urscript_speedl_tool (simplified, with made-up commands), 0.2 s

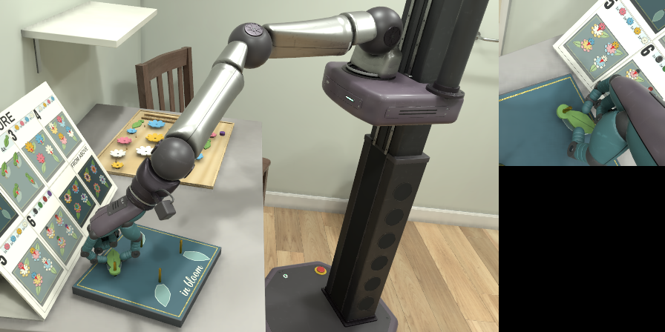R -196 581 641, 1 100 1, -95 2 -30, 12, tips 18 27 107, 18 64 108, 6 45 62, -10 42 56, -22 42 51. Base. Camera 1429, 5 48 88, 99 -11 0

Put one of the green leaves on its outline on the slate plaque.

speedl(in_tool([0.001, 0.002, 0.020, 0.00, 0.00, 0.00]), a=5)
rq_move(255)
set_thumb([0.000, 0.000, 0.000])
set_index([0.000, 0.000, 0.000])
set_middle([0.000, 0.000, 0.000])
set_ring([0.000, 0.000, 0.000])
set_little([0.000, 0.000, 0.000])
set_base([0.000, 0.000, 0.00])
